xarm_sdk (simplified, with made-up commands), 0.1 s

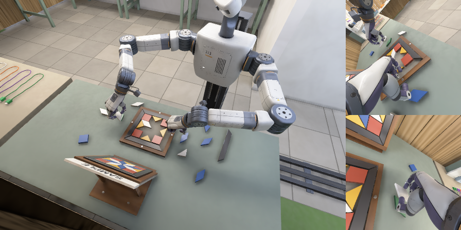R 626 -303 49, 0 -1 -100, 98 -21 0, 15, tips 17 25 107, 17 66 108, 7 45 63, -10 43 56, -22 42 50. L 532 1 41, 0 1 -100, -7 100 1, 23, tips 17 -21 106, 17 -73 108, 6 -43 74, -10 -40 66, -22 -39 60. Base. Camera 972 234 786, -54 -31 -78, -53 85 3
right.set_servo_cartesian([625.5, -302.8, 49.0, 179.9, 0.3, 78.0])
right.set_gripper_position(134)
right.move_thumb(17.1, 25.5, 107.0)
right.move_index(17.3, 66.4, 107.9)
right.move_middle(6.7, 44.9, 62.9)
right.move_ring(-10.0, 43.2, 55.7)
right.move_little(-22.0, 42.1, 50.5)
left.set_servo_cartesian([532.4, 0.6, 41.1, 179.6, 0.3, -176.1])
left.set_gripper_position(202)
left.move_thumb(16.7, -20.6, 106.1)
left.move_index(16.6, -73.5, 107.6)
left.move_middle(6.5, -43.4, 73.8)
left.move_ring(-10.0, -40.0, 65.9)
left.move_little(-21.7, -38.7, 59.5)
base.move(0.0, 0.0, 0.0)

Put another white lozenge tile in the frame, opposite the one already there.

right.set_servo_cartesian([614.4, -238.2, 49.8, 180.1, 0.3, 85.0])
right.set_gripper_position(0)
right.move_thumb(16.7, 31.3, 104.0)
right.move_index(18.5, 58.7, 104.7)
right.move_middle(6.7, 44.4, 63.0)
right.move_ring(-10.3, 42.6, 55.9)
right.move_little(-21.5, 41.6, 50.7)
left.set_servo_cartesian([518.8, 46.1, 41.2, 179.5, -0.1, -177.7])
left.set_gripper_position(203)
left.move_thumb(16.4, -20.2, 106.2)
left.move_index(16.5, -74.1, 108.2)
left.move_middle(6.5, -43.6, 73.7)
left.move_ring(-10.1, -39.9, 65.9)
left.move_little(-21.4, -38.8, 58.9)
